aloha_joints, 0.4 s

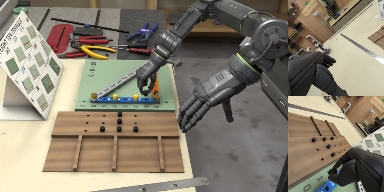R joints 101 76 -115 123 60 -46 42, 474 -270 93, 0 0 -100, 95 31 0, 4, tips 13 28 104, 13 52 105, 5 37 56, -8 33 50, -18 33 45. L joints 163 64 -133 107 102 -76 36, 471 319 394, 0 0 -100, -100 0 0, 81, tips 13 10 103, 18 -89 104, 3 -90 105, -11 -90 102, -24 -88 86. Torso joints 773. Base. Camera 710 879 829, -16 -82 -54, -98 17 3
[2.837, 1.112, -2.323, 1.867, 1.775, -1.325, 0.630, 1.00, 0.013, 0.010, 0.103, 0.018, -0.089, 0.104, 0.003, -0.090, 0.105, -0.011, -0.090, 0.102, -0.024, -0.088, 0.086, 1.758, 1.326, -2.000, 2.155, 1.042, -0.800, 0.728, 0.05, 0.013, 0.028, 0.104, 0.013, 0.052, 0.105, 0.005, 0.037, 0.056, -0.008, 0.033, 0.050, -0.018, 0.033, 0.045, 0.773, 0.000, 0.000, 0.000]

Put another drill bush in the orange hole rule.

[2.835, 1.110, -2.323, 1.865, 1.775, -1.323, 0.630, 1.00, 0.013, 0.010, 0.103, 0.018, -0.089, 0.104, 0.003, -0.090, 0.105, -0.011, -0.090, 0.102, -0.024, -0.088, 0.086, 1.740, 1.660, -1.994, 2.149, 1.263, -0.735, 0.244, 0.00, 0.013, 0.040, 0.100, 0.015, 0.041, 0.101, 0.005, 0.037, 0.054, -0.008, 0.034, 0.048, -0.018, 0.035, 0.043, 0.773, 0.000, 0.000, 0.000]
